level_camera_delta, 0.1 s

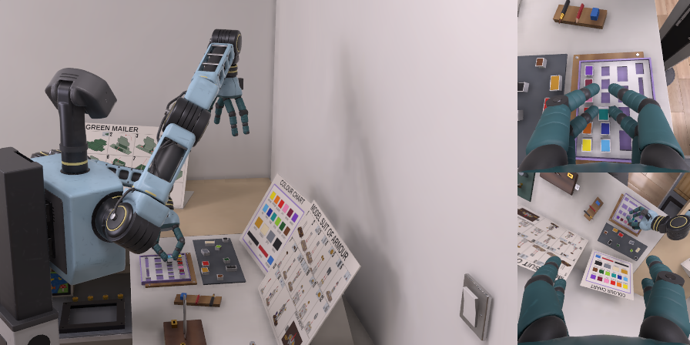R -77 468 1845, 0 100 0, -63 0 78, 112, tips 19 -66 131, 19 66 131, -19 66 131, -19 -66 131. L -241 882 1908, 18 82 -55, -98 9 -18, 11, tips 19 14 131, 19 -13 131, -19 -15 131, -19 15 131. Base. Camera 931, 1 31 95, 100 -2 0

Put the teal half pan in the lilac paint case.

R500500500500500500500t500500500i500500500m500500500r500500500 L499502500499500500501t500500500i500500500m500504499r500496499 B500500500
